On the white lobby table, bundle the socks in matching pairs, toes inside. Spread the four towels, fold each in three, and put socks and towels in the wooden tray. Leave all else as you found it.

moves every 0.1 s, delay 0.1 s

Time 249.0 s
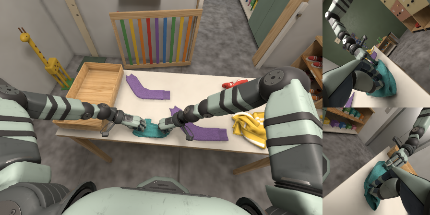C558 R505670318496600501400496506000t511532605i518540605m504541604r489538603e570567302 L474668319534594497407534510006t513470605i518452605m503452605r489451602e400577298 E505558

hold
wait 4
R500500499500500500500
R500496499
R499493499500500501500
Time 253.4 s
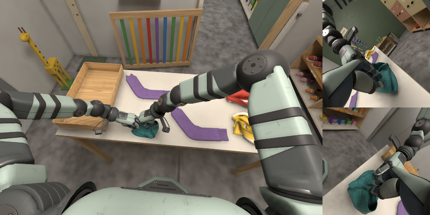C559 R485657321510599499401510510000t511534604i518540605m504542604r489538603e551556302 L467662320533594497406533509006t512471604i518452605m503453605r489451602e396572293 E505558

R494504500500500496500 L480481504500500505500
R494504500500500496500 L480482503501500505500
R495503500500500496500 L480482504501498505500
R495504499499500496500 L480483505500495506500
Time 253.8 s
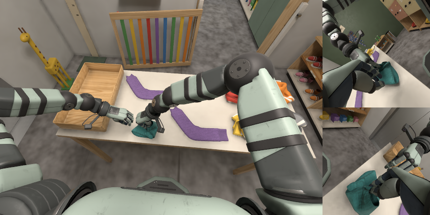C559 R482660321516599499402516510000t511534604i518540605m504542604r489538603e545558302 L459655322527596498404527509006t512470605i518452605m503452605r489451602e392565289 E505558

R495505500499500496500 L480483507500493507500
R496505500500500496500 L479483507500493508500
R496505500500500496500 L478484507500492509500
R496505500500500496500 L479484507500492509500
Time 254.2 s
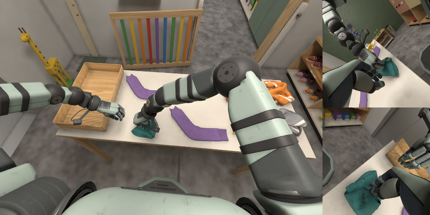C559 R480662321522598498403522510000t511534604i518540605m504542604r489538603e539559302 L449648325518598500402518501006t512470605i518452605m503452605r489451602e388558283 E505558

R497503499 L484487505500494506500
R499501499 L493493502500497503500
hold
hold
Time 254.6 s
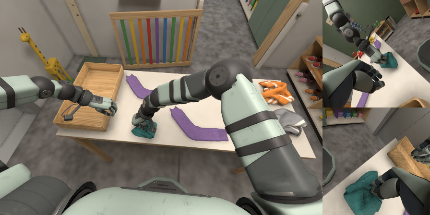C558 R479664322525597497404526510000t511534604i518540605m504542604r489538603e536560301 L442644328509600501401509492006t512470605i518452605m503452605r489451602e387554279 E505558

hold
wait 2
R502499499
hold
hold
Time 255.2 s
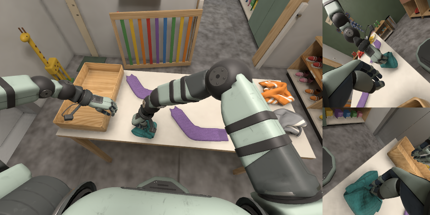C559 R479664321525597497404525510000t511534604i518540605m504542604r489538603e536560301 L442644328509600501401509492006t512470605i518452605m503452605r489451602e387554279 E505558

R501500499
hold
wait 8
R499501496500499500500
R497502493500498500500
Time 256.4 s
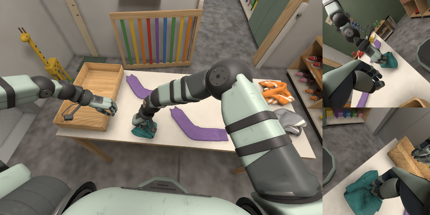C559 R479664321525597497404525509000t511534604i518540605m504542604r489538603e536560301 L442644328509600501401509492006t512470605i518452605m503452605r489451602e387554279 E505558

R496503491500497500500
R496503492
R497504493500499500500e500509501
R498505495e501512502
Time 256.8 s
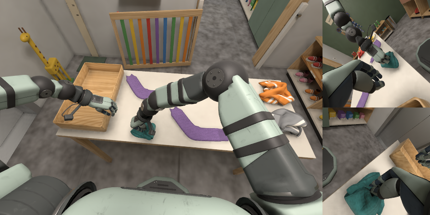C559 R477665319526597498404526506000t511534604i518540605m504542604r489538603e534561301 L442643328509600501401509492006t512470605i518452605m503452605r489451602e387554279 E505558

R499503498
hold
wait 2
R501500499
hold
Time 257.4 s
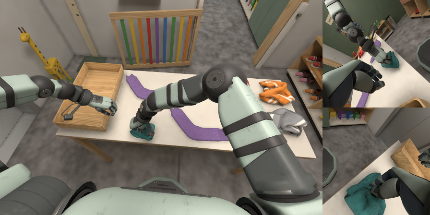C559 R477666318526597498404526506000t511534604i518540605m504542604r489538603e535563301 L442643328509600501401509492006t512470605i518452605m503452605r489451602e387554278 E505558

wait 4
Rt505524488i498487493m500496497r500503500
Rt503508496i500502500m499505500r500508500
Rt502492500i500512501m499513501r499515500
Rt502487500i500515500m499514501r500515500
Rt502485501i499515499m500512501r500511500
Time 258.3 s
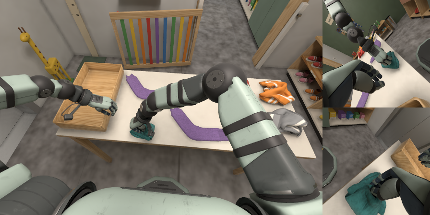C559 R477666318526597498404526506003t512533603i518547606m503549604r489548602e535563301 L442643328509600501401509492006t512470605i518452605m503452605r489451602e387554278 E505558

Rt501487501i499509500m500508501r501507500
Ri500503500
Rt500499500r500503500
Rt500503500
